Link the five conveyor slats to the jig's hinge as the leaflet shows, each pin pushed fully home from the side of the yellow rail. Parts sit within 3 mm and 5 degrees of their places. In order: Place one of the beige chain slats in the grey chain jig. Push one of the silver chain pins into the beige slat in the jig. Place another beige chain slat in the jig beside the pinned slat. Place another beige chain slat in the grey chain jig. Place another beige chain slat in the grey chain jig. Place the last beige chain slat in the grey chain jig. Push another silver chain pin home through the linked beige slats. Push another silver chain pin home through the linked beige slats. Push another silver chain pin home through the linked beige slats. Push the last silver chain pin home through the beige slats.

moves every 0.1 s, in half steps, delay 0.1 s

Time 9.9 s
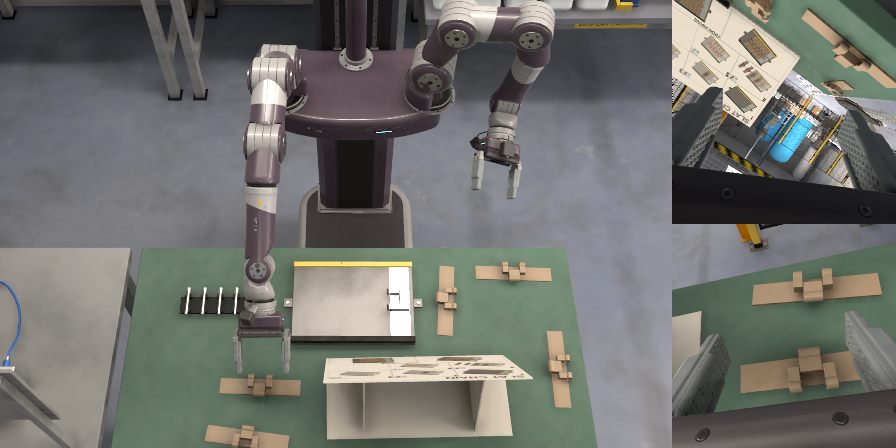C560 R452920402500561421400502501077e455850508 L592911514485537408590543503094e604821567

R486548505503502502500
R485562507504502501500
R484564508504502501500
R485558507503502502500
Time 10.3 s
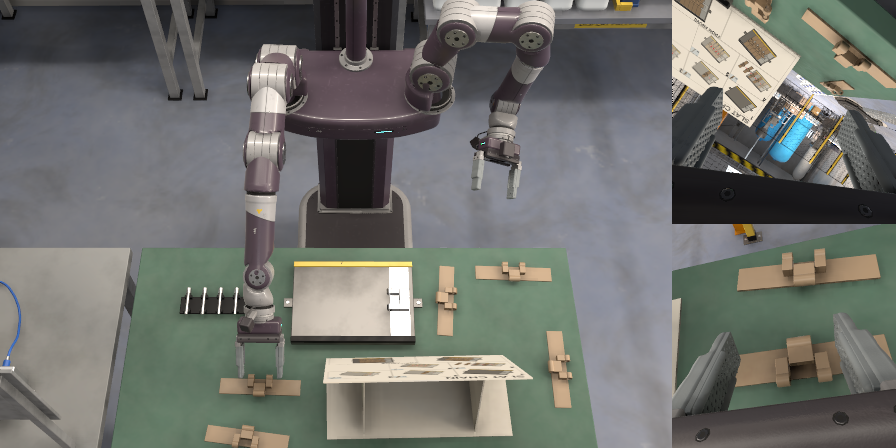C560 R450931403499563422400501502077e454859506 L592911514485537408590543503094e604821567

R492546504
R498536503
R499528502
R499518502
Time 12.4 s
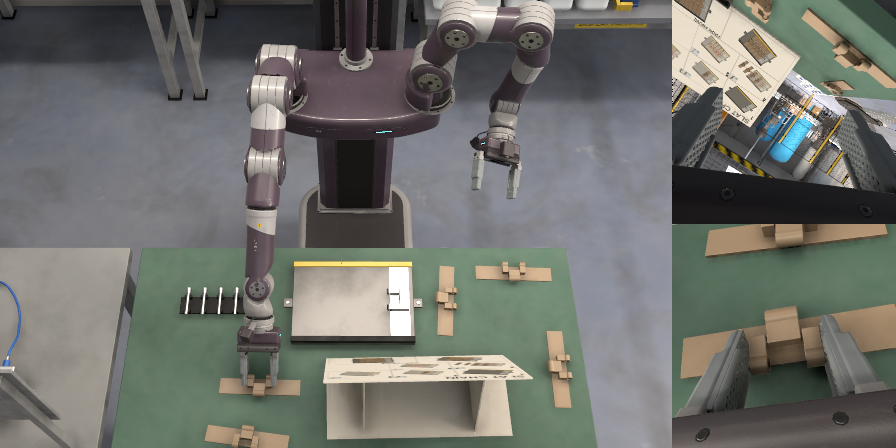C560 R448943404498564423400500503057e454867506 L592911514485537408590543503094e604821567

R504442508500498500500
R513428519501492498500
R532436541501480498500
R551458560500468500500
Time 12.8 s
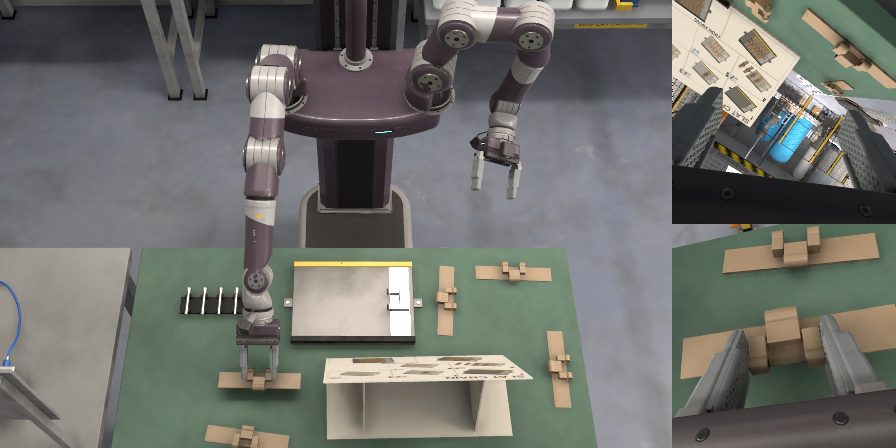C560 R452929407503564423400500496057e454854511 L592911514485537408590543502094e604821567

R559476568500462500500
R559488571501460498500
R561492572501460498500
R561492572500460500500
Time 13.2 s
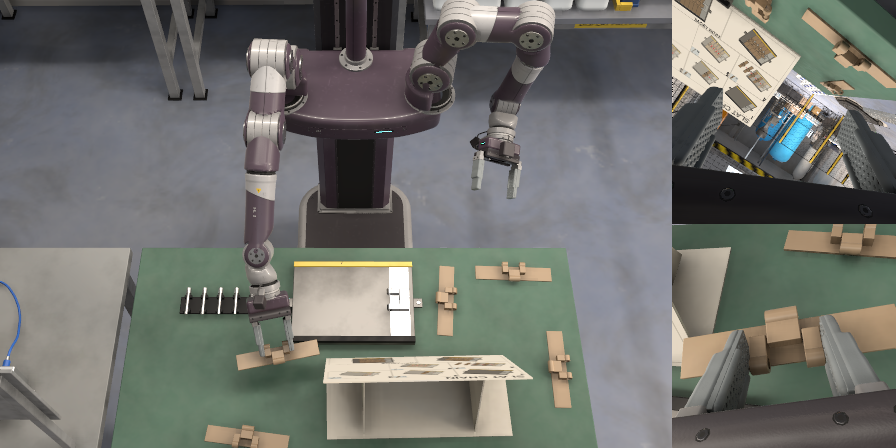C560 R463926420521564426404500472057e455849522 L592911514485537408590543502094e604821567

R561494572500460500500e501474528 Le499500502
R560494567501460498500e503476520 Le498500503
R561494562501460498500
R559496558501460498500
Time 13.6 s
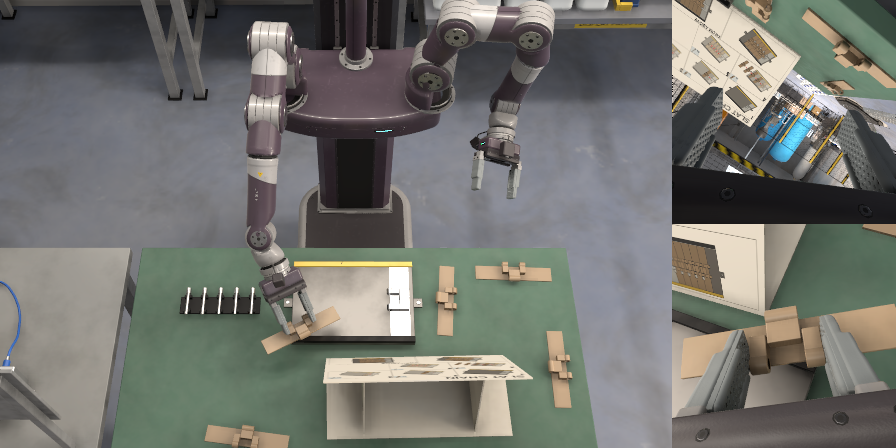C560 R476924435541564435416499446057e456845528 L592911514485537408590543502094e604821567

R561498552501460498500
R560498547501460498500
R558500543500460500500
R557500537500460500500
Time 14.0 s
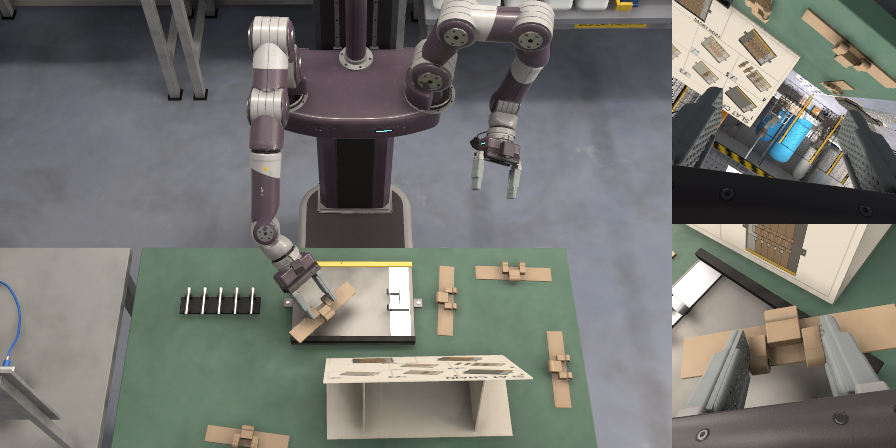C560 R489924445558564449434500425057e457843528 L592911514485537408590543503094e604821567

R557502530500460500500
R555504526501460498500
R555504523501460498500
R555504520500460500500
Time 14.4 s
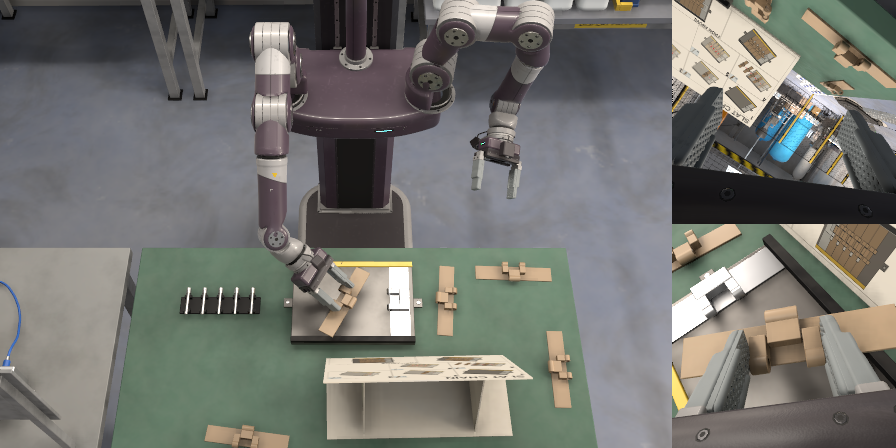C560 R501925451570564469459500409057e460846523 L592911514485537408590543503094e604821567

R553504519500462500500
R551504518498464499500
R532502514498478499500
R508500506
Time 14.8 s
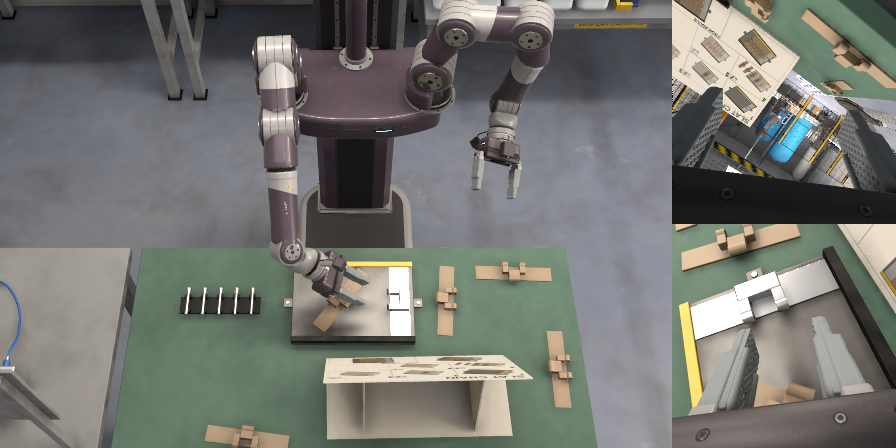C560 R513926454576564488485500401045e464850518 L592911514485537408590543503094e604821567

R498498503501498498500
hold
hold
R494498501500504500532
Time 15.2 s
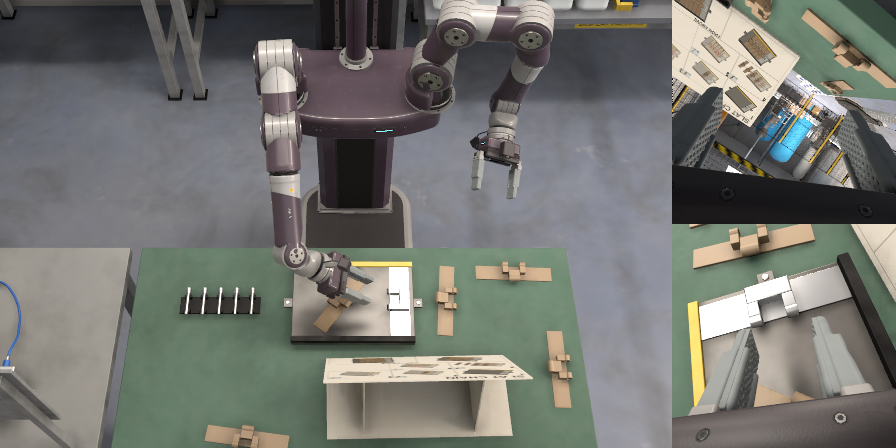C560 R513926454576564490487500401045e464851518 L592911514485537408590543503094e604821567

R489498505500508500500
R481500506500516500500
R472500507500524500500
R467500508500528500500
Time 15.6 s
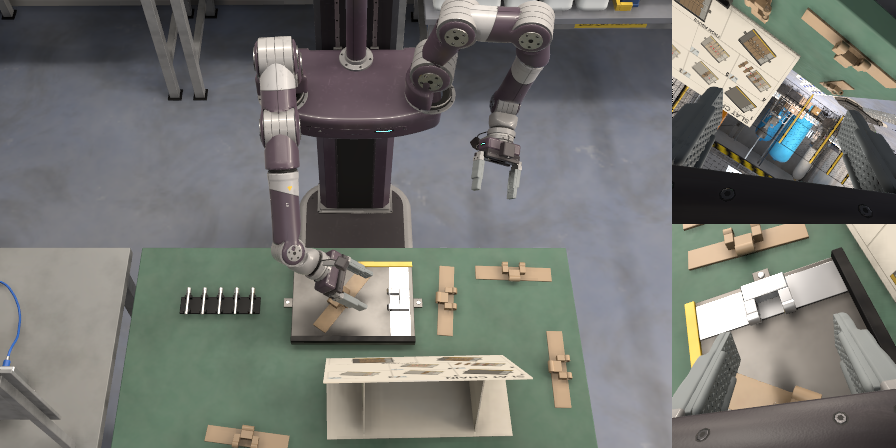C560 R510926455575564483478500402077e462848521 L592911514485537408590543502094e604821567

R464500508500530500500
R462502507500532500500
R462502507500532500500
R464502508499528502500
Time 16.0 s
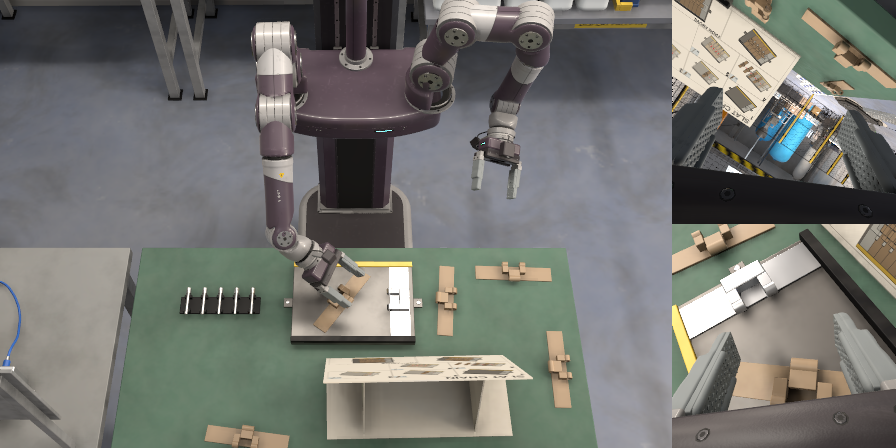C560 R503927456569564466456500410077e460844529 L592911514485537408590543502094e604821567

R470502507499526502500e496480522 Le499500502
R478500506500518500500e497482510 Le498500503
R485500504502510501500e499488504 Le498500503
R493500502502506501500e500494503 Le496500502
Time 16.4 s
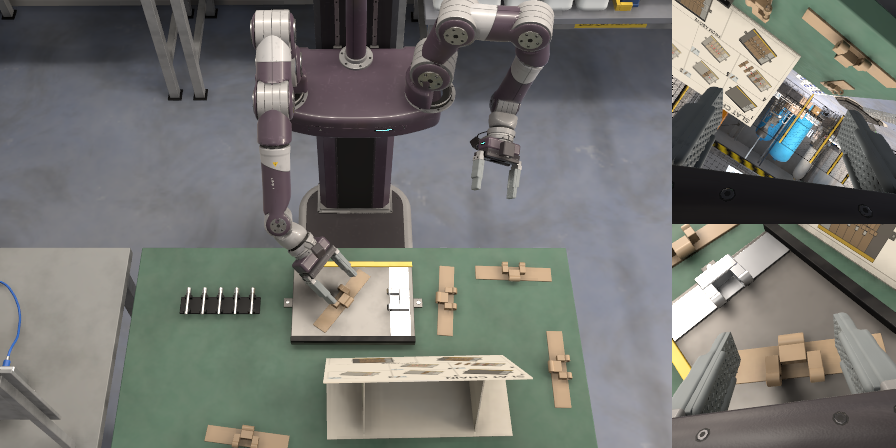C560 R497927457562564455442500419077e460841532 L592911514485537408590543502094e604821567

R497498500500502500500
hold
hold
R498506503 Le489500502
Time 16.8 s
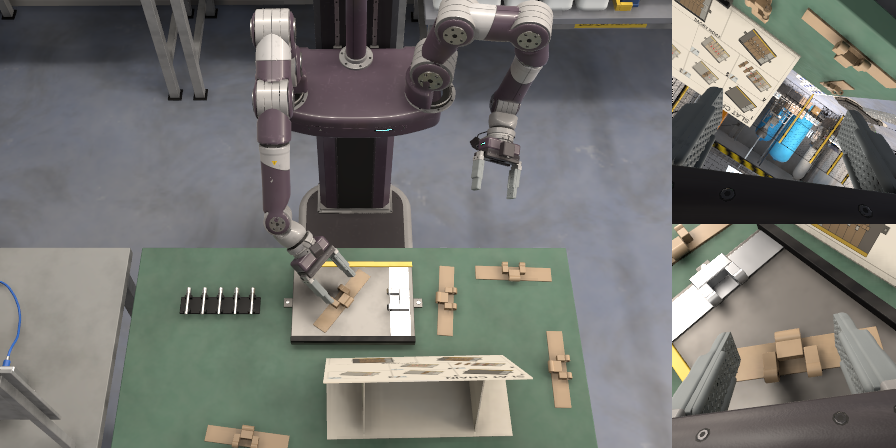C560 R497927457562564455441500420077e460840532 L592911514485537408590543502094e603821567

R498516503
R498530503e499520487
R499538502e499524482
R499540502e502524484
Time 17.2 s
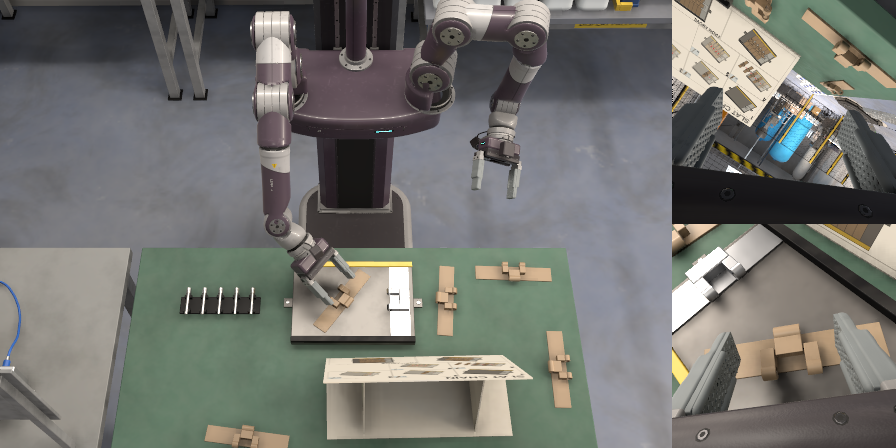C560 R496932458562564455441500419077e460845530 L592911514485537408590543502094e602821568

R497532500e501522488
R499524502e501520496 Le508500499
R499516502
R499506502
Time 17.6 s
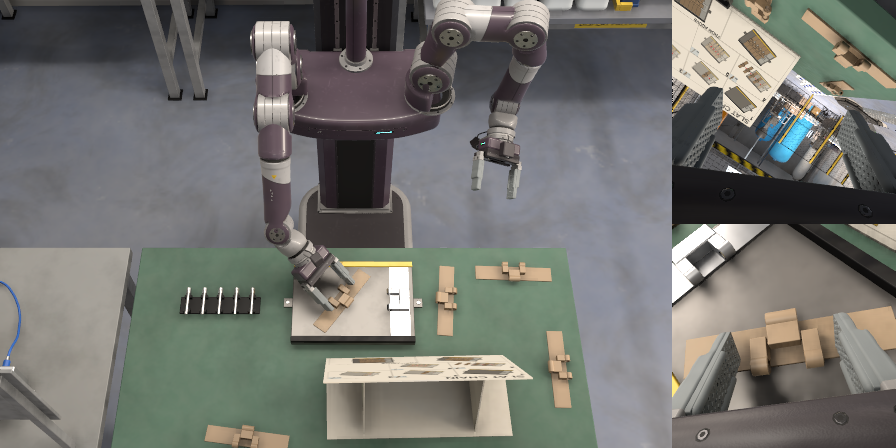C560 R496939457562564455441500419077e460849528 L592911514485537408590543503094e602821568

hold
hold
R499498502500500500468
hold
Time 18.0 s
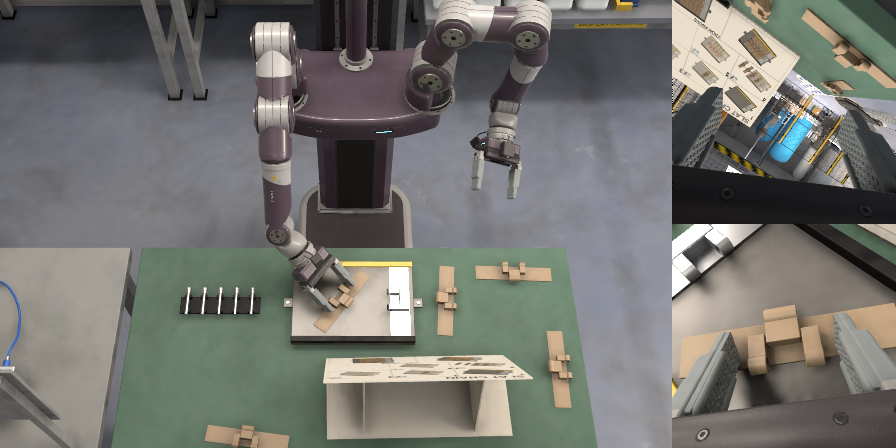C560 R496940458562564455441500420075e460849528 L592911514485537408590543502094e603821568

hold
hold
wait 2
R499488502
R499474502
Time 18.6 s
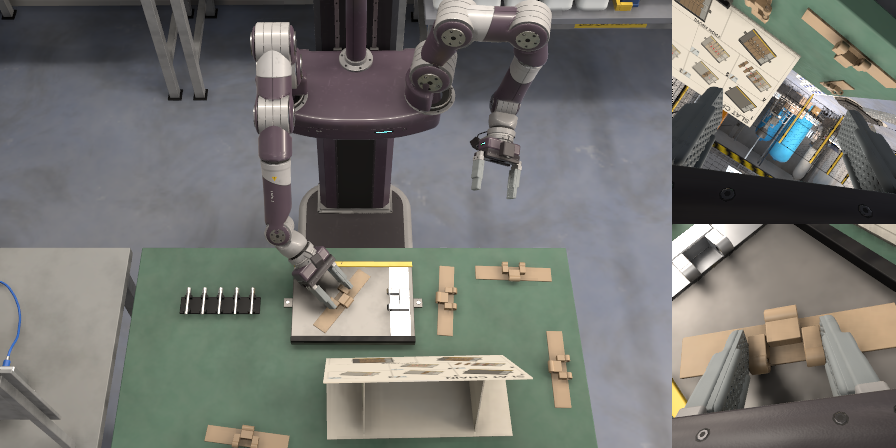C560 R496939458562565455441500420057e460849528 L592911514485537408590543503094e603821568

R500450503
R505434504500496500500
R519438501500484500500
R533452499500472500500
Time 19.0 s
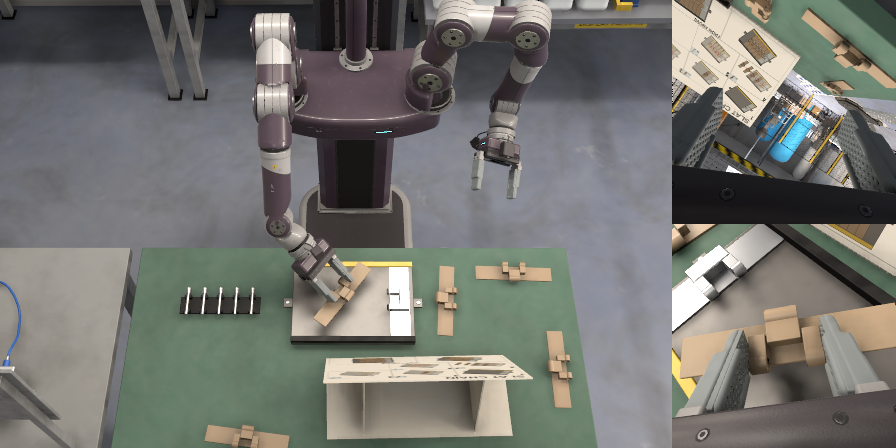C560 R499926458564565459447500415057e460840530 L592911514485537408590543502094e603821568

R540474500500466500500
R541490498500464497500
R540498500500464497500
R537500500500466500500
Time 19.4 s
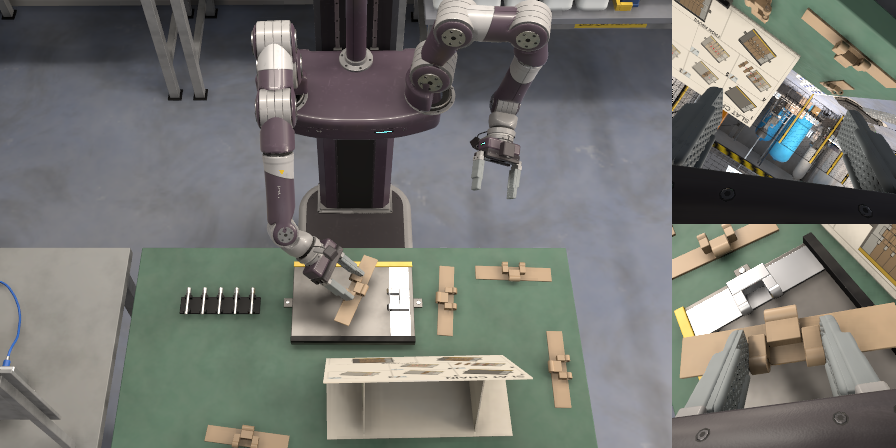C560 R507925457572564475468500405057e462841523 L592911514485537408590543503094e603821568

R539504501500466500500
R539508501498466499500
R534518500498468499500
R529524501500474500500
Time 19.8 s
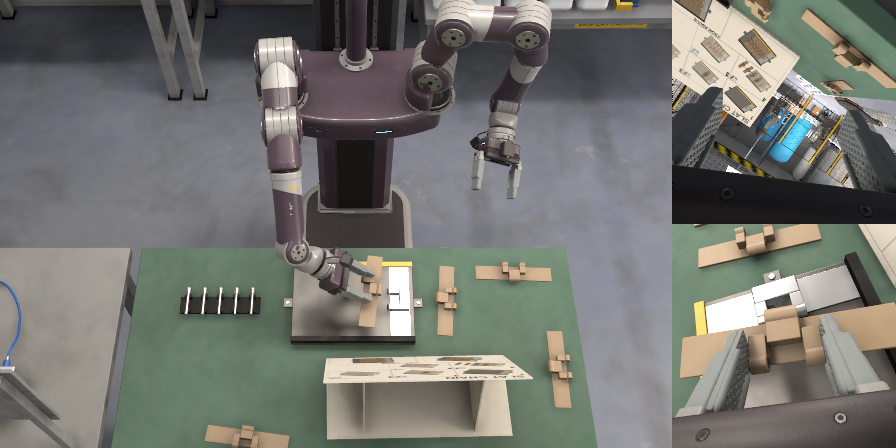C560 R516927457576565495493500400057e465849515 L592911514485537408590543503094e603821568

R514526501500486500500
R503522502
R498512503
hold
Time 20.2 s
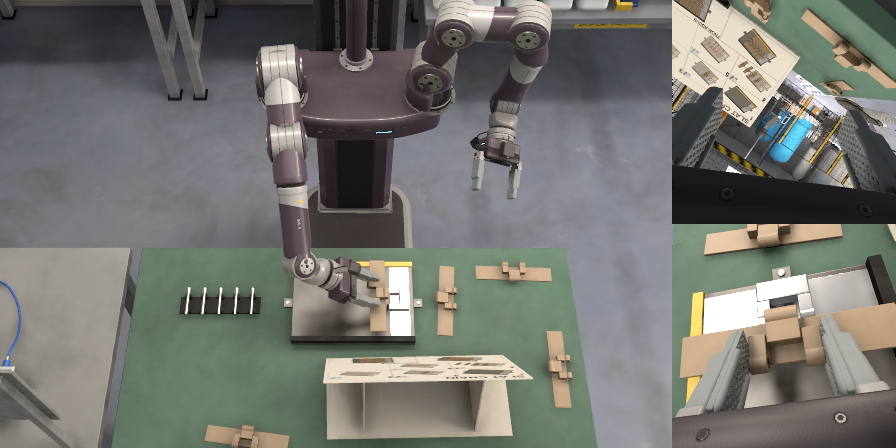C560 R518932457576565500499500400057e467854513 L592911514485537408590543502094e603821568

R499498502
hold
hold
R496502502
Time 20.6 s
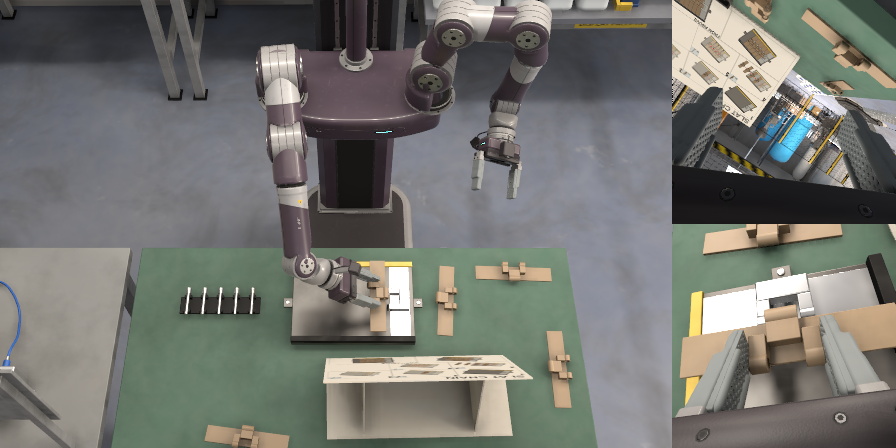C560 R518932457576565500499500400057e467854513 L592911514485537408590543503094e603821568

R494508501
R494510501
R494508501
R494508501
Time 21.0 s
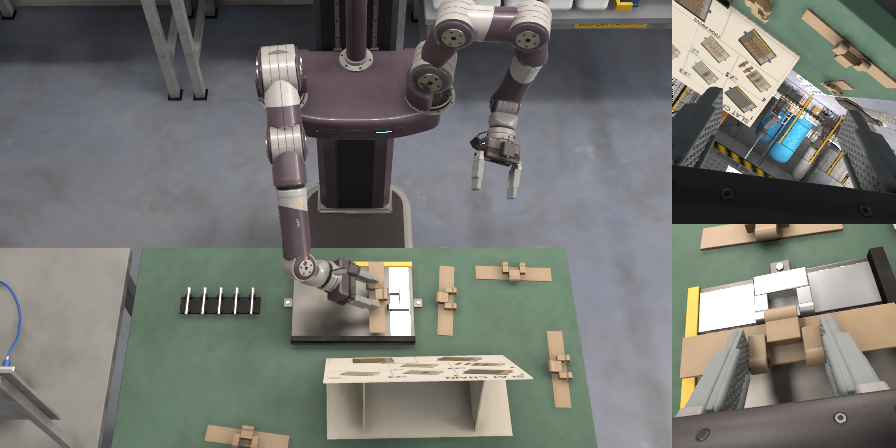C560 R517935457576565500499500400057e466856512 L592911514485537408590543503094e603821568

R496508502
R496508502
R497510500
R497510498
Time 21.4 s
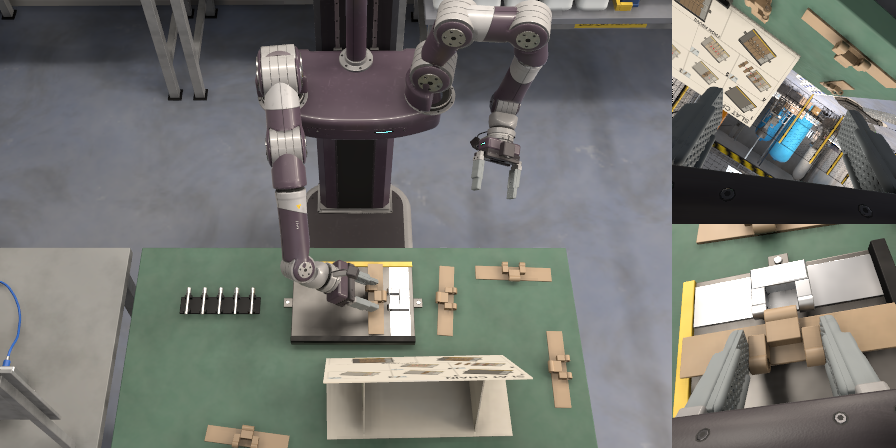C560 R517937456576565500499500400057e466858512 L592911514485537408590543502094e603821568

R497508498
R497508500
R498508499498500499500
R500506500
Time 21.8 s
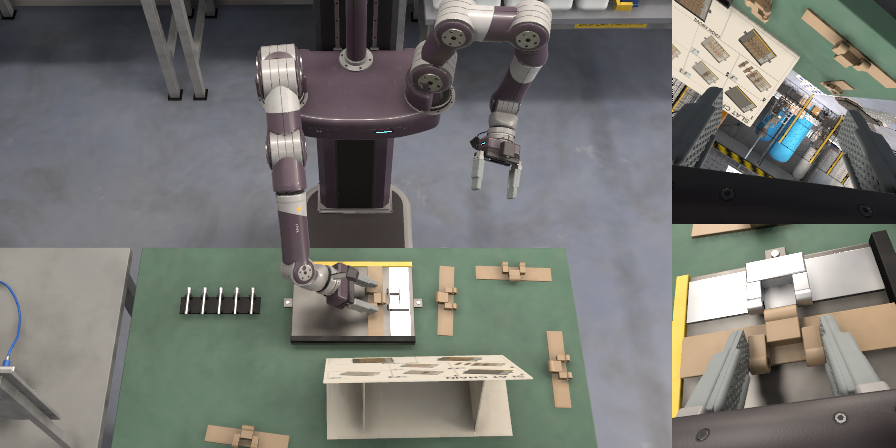C560 R517939456576564500500500400057e466860511 L592911514485537408590543503094e603821568

R502502501
R506498502
R509498502
R509496502
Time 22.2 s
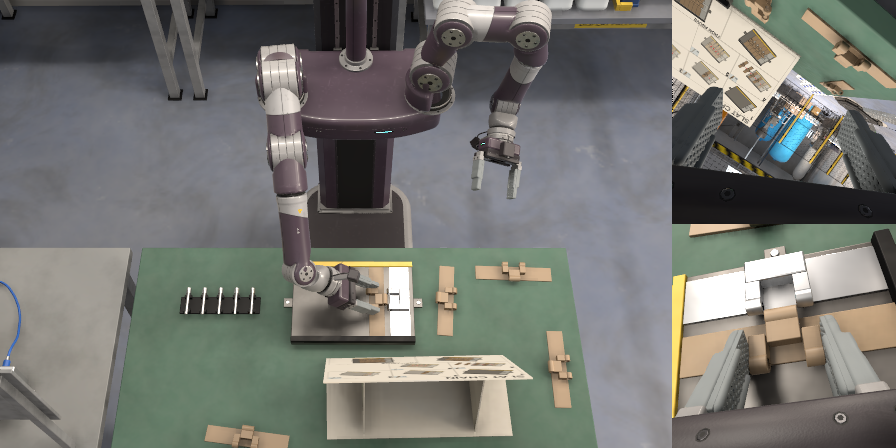C560 R518940456576564500499500400057e467861511 L592911514485537408590543503094e603821568

R510496503
R510498503
R509498502
R509498502
